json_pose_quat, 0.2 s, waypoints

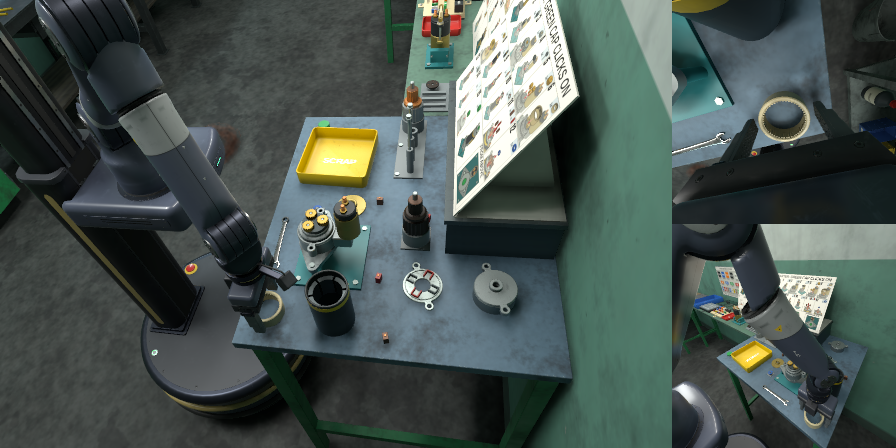R 381 -259 26, -1 0 -100, 1 -100 0, 82. Base. Camera 705 -663 793, -22 61 -76, 97 17 -14
{"arm": {"position": [0.381, -0.259, 0.026], "rotation": [0.001, 1.000, 0.007, -0.003], "gripper": 0.082}, "base": [0.000, 0.000, 0.000]}

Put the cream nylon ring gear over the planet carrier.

{"arm": {"position": [0.382, -0.259, 0.025], "rotation": [-0.001, 1.000, 0.003, -0.006]}}
